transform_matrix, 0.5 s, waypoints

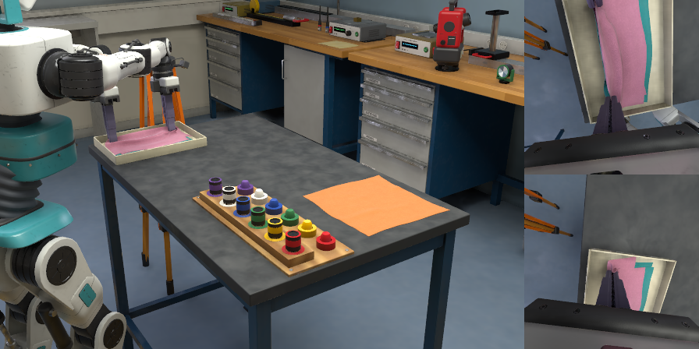R 603 -66 6, -7 -12 -99, -50 -85 14, 3. L 431 35 5, -7 -12 -99, -51 -85 14, 3. Base. Camera -955 -1218 628, 82 43 -39, 46 -89 -2
right matrix: 0.860 -0.504 -0.073 0.603 -0.510 -0.852 -0.121 -0.066 -0.001 0.141 -0.990 0.006; gripper: 0.003
left matrix: 0.859 -0.507 -0.070 0.431 -0.512 -0.851 -0.119 0.035 0.001 0.138 -0.990 0.005; gripper: 0.003
base: 0.000 0.000 0.000

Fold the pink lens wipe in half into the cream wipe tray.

right matrix: 0.860 -0.507 -0.057 0.594 -0.510 -0.855 -0.093 -0.082 -0.002 0.109 -0.994 0.031; gripper: 0.005
left matrix: 0.858 -0.510 -0.056 0.422 -0.513 -0.853 -0.091 0.020 -0.001 0.107 -0.994 0.031; gripper: 0.004
